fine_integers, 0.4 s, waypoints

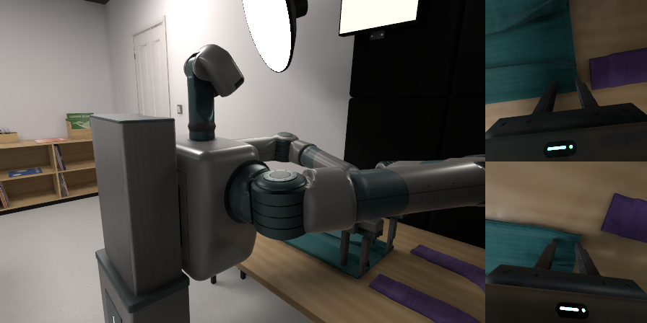R 637 -215 21, 0 0 -100, 0 -100 0, 46. L 437 -219 22, -1 0 -100, 0 -100 0, 46. Base. Camera -296 -562 512, 63 74 -22, 76 -65 0
63718,-21487,2054,31385,47,-43,4586,43700,-21918,2171,31396,48,-82,4581,0,0,0

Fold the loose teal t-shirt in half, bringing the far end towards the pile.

63679,-21485,1479,31390,48,-45,4584,43736,-21936,1612,31407,47,-79,4580,-1,-2,2
